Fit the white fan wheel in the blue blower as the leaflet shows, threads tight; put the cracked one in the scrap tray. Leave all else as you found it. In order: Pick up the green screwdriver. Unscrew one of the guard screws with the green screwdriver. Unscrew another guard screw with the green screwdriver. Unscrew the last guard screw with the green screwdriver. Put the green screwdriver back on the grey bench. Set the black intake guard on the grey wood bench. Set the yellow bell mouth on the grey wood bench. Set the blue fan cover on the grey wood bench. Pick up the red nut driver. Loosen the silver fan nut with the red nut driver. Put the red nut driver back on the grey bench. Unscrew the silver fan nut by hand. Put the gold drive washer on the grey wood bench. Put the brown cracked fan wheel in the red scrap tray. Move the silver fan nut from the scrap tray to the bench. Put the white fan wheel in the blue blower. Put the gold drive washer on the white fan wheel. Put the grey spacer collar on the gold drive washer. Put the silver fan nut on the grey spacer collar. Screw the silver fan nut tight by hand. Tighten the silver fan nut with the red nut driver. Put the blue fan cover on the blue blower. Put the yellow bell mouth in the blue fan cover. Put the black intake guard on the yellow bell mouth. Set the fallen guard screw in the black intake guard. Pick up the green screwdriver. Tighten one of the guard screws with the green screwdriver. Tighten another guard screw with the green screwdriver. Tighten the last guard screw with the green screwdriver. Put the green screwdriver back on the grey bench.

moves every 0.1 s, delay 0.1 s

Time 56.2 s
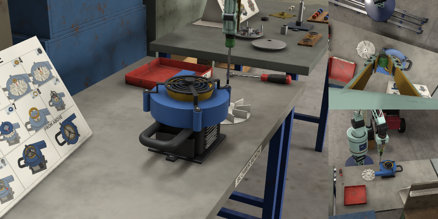C525 R542581542500600500467500406030e635424530

hold
R500495500
R500491500
R501492500
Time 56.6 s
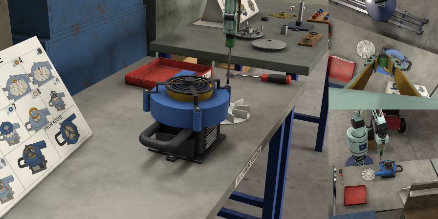C525 R542580542500600500468500405030e635424530

R500497500500503500500
R500500500500517500500
R500500500500533500500
R500500500500542500500
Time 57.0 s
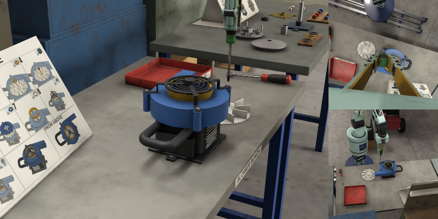C525 R543578542500600500459500409030e636423529

R500499500500542500500
R500499500500542500500
R500500500500542500500
R500500499500542500500
